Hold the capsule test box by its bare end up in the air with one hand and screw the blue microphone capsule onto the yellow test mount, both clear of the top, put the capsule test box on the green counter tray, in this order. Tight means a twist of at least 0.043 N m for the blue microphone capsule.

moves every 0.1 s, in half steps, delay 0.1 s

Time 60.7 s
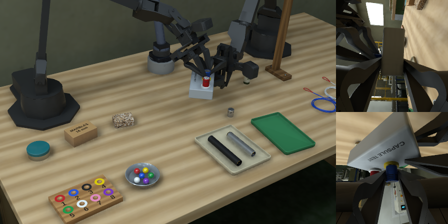C534 R539669547559566454559503580019 L534676557445500417500600500042

hold
hold
hold
L504470512
L519470536
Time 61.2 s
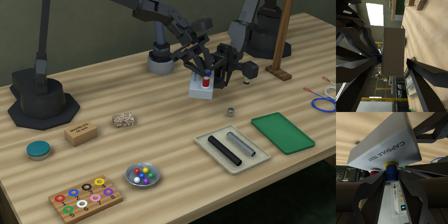C534 R539669548559566454559503581019 L533676557445500417501600500053

L528468565494502503500
L527464585495504505500
L505464592495508505500
L479468590495514505500
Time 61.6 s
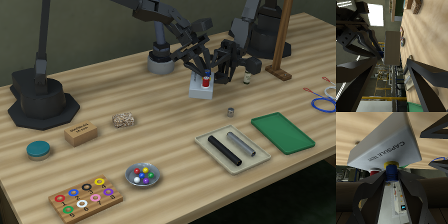C534 R539669548559566454559503581019 L538676569443501418500600501053

R520474499501494492500 L461470578492518503500
R550478495499488492500 L455470565492518503500
R583486484499478494500 L461472550494514503500
R609494474499472494500 L467472539494512503500
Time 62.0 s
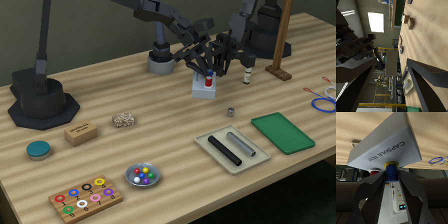C534 R544669547562566457554503584019 L531676580436501423500600501053

R624498466499466494500 L478472528
R632498462499466494500 L488474516
R632500464499466494500
R631502469501466494500
